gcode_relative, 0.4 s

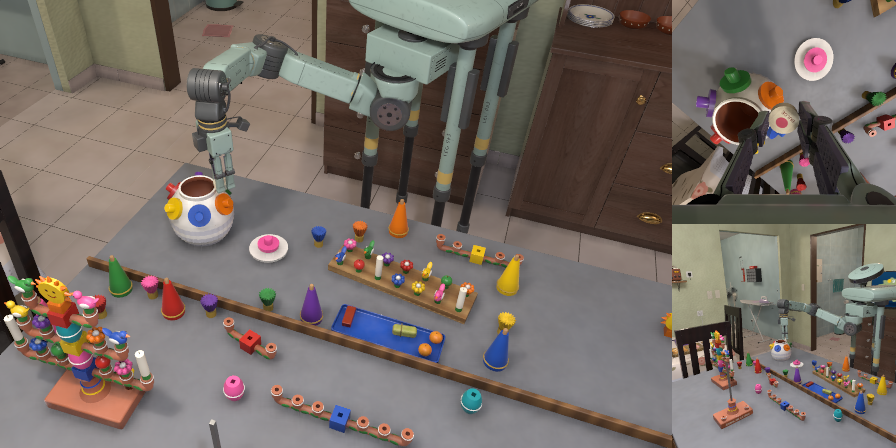R 737 -137 214, -1 2 -100, 31 95 1, 36. Base. Camera 1468 773 1085, -60 -45 -66, -63 78 3

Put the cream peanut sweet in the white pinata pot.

G91 G1 X4.5 Y-75.6 Z-10.4 A-0.8 B-0.3 C-10.3 S34.0
